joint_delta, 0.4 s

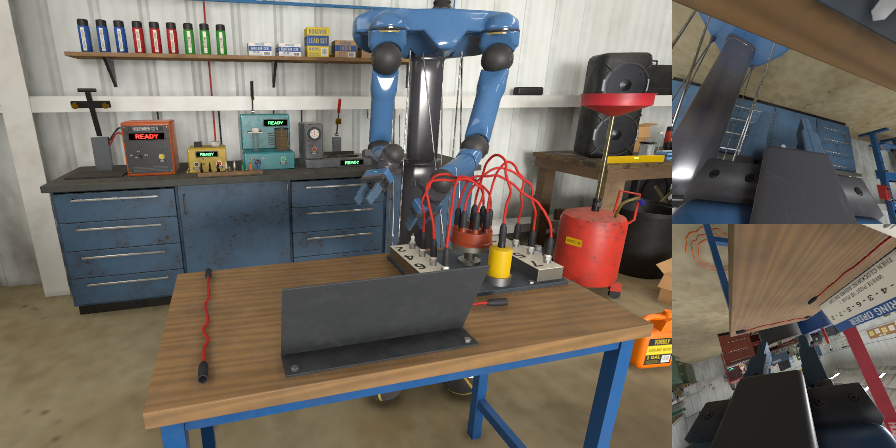R joints 2 -22 123 -38 -58 -120, 432 -342 197, 62 -55 -56, 74 65 19, 40. L joints -40 23 60 30 -100 62, 336 -141 75, -53 -21 -82, 35 -94 1, 40. Torso joints 825. Base. Camera 1716 -543 515, -95 8 -30, 9 100 0

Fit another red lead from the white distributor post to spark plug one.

R503501499503502497500 L499503495500502500500 B523457492
